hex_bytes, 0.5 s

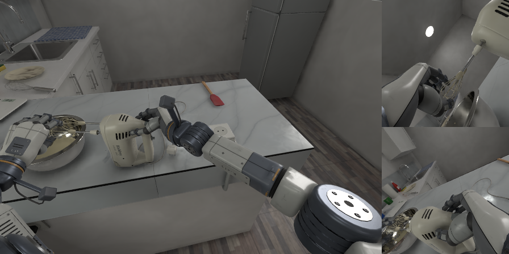R -157 346 418, -91 41 10, 10 -3 99, 42, tips 14 19 124, 21 76 125, 4 76 125, -12 74 122, -28 72 109. L -398 357 402, -19 49 85, -30 79 -53, 28, tips 14 -26 124, 23 -71 126, 3 -67 125, -13 -62 122, -27 -64 109. Camera 509, 0 64 76, 100 0 0

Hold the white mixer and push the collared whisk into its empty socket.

8087F6833800800800B618008008008008008008008008007F88127FE80080080087F7E07F1800800800DCE80C7F07E57FB7E080D7FA80D7F8800800800800800800
